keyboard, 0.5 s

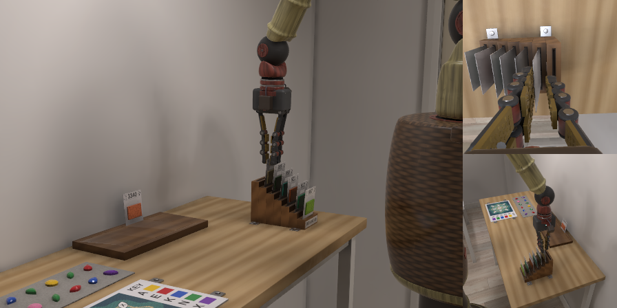R 107 295 1746, 0 100 0, -88 0 48, 15. Camera 1268, 0 16 99, 100 -1 0

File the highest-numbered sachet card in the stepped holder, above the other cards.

> a12 r40 s4 i1 e1 j1 z21
